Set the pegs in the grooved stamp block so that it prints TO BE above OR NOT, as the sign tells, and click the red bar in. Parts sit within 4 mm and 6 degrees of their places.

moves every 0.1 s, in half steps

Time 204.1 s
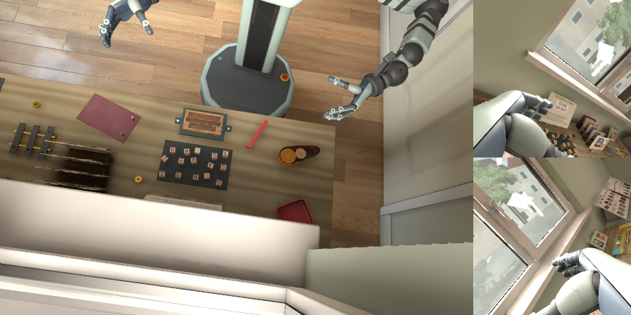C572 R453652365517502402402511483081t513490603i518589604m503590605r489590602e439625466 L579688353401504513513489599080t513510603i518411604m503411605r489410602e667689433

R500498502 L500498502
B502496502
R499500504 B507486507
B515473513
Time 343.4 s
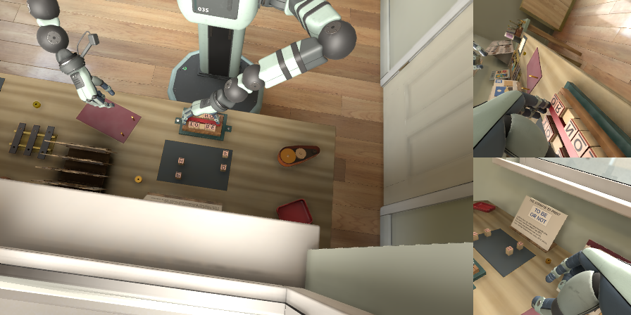C572 R428716359553585504508500400014t512521604i513558605m506536563r492534555e381669448 L491746358496597476600502491080t511516601i516409603m503408604r489408601e576662377

L508528500t502496502i502500500
L509528498t503495502i503500499
hold
Lt504494502
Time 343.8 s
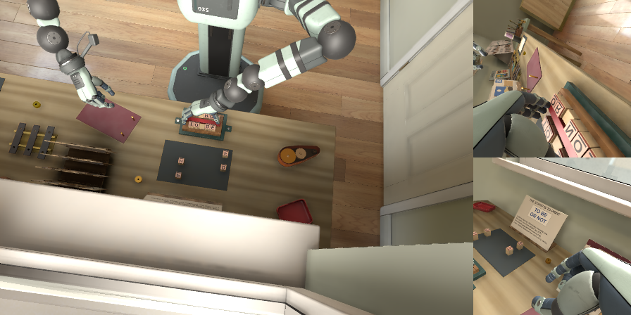C572 R428716359553585504508500400014t512521604i513558605m506536563r492534555e381669448 L491746358496597476600502491080t511516601i516409602m503408604r489408601e576662377

L509524498t504494502i503498499m500499499r500498499
L511502498t505496501i504496498m500497498r500496498
L510476500502500500500t505497500i504496497m500497498
L510442500505494503500i503497498e524476520
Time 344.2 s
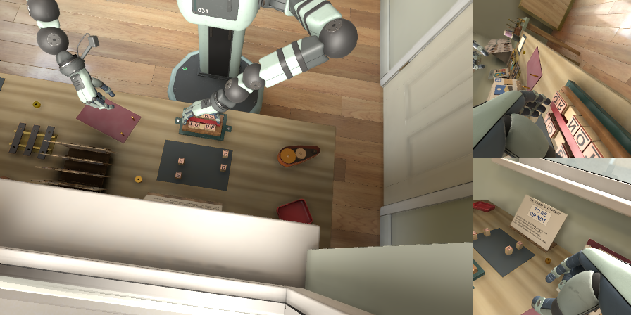C572 R428716358553585505508501400014t512521604i513558605m506536563r492534555e381669448 L493743357497597477600501492080t515513601i520405600m503405602r489404599e577661378

L518414502509488504500t500502499i499499500e536466530
L542416503516482503500t498503499i498500501e551470538
L565432502520476504500t497503499i498501501
L580448499521472505500
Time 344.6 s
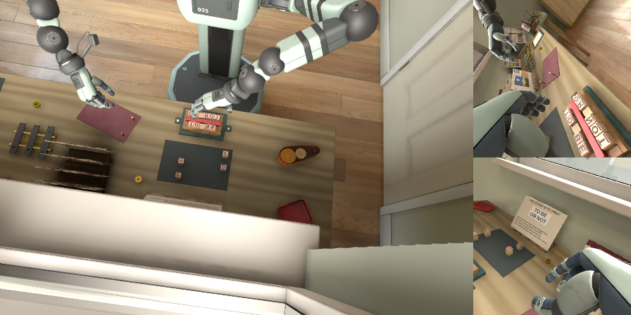C572 R428716358553585504508500400014t512521604i513558605m506536563r492534555e381669448 L503727358497599488600504507080t513515600i519405600m503405602r489404599e588655386

L588460499522472503500
L590464499522474503500i499500501
L590464501522474503500
L590464501522472503500
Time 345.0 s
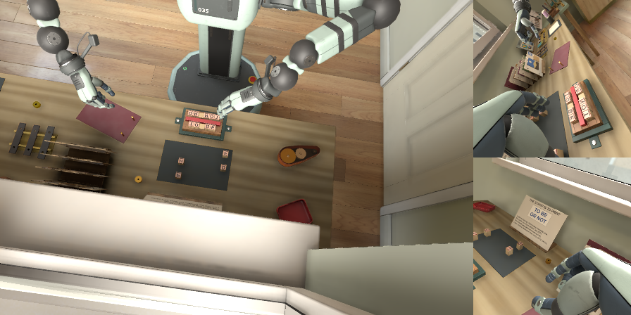C572 R428716358553585505508500400014t512521604i513558605m506536563r492534555e381669448 L522719358495600504596504528080t513516600i518404601m503405602r489404599e603656397

L586466500520474502500i500501500
L574472500518478502500e539520535
L557478502514484501500e527518524
L531488501508492500500
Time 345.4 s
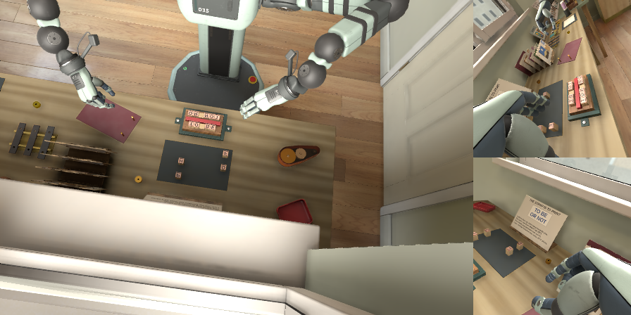C572 R428716358553585504508500400014t512521604i513558605m506536563r492534555e381669448 L535714358492599514591502541080t513516600i518405601m503405602r489404599e613660406

L510494502
L500498502
hold
hold
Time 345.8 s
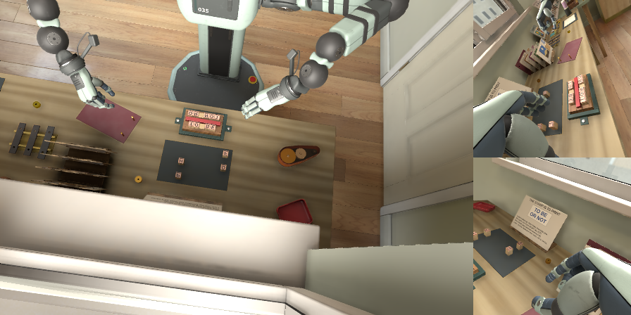C572 R428716358553585505508500400014t512521604i513558605m506536563r492534555e381669448 L536713358492599515591501542080t512516600i518405601m503405602r489404599e613660407

hold
hold
hold
hold
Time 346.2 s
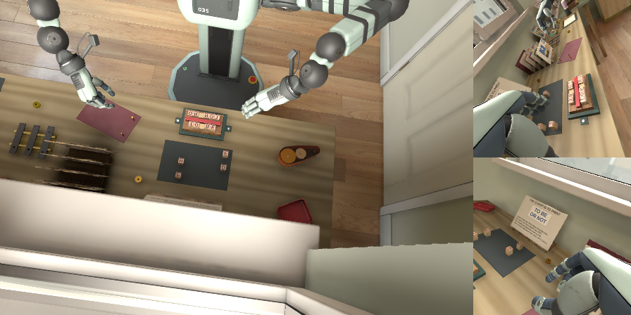C572 R428716358553585505508500400014t512521604i513558605m506536563r492534555e381669448 L536713358492599515591501542080t512516600i518405601m503405602r489404599e613660407

hold
hold
hold
hold
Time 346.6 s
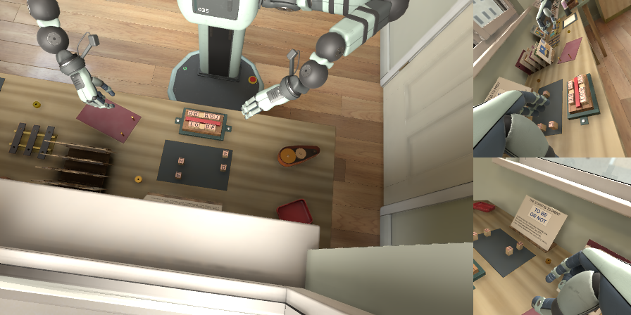C572 R428716358553585505508500400014t512521604i513558605m506536563r492534555e381669448 L536713358492599515591501542080t512516600i518405601m503405602r489404599e613660407

done
